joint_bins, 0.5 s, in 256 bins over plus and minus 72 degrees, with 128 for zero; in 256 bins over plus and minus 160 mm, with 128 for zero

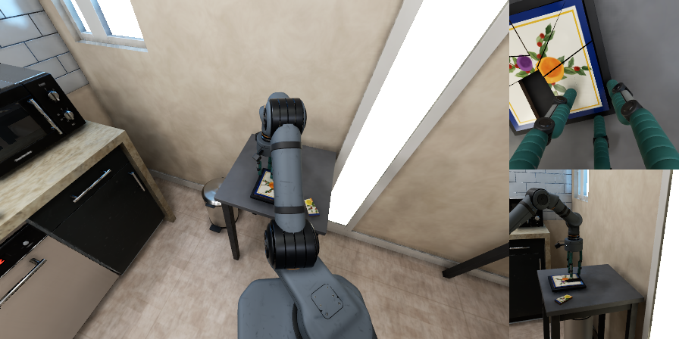R joints -27 27 44 85 -16 60 -21, 627 69 861, 0 1 -100, -8 100 1, 51. Torso joints 715. Base. Camera 19 164 1548, 67 -4 -74, -6 -100 0

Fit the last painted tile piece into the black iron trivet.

125 134 118 139 131 121 129 114 128 128 128 128
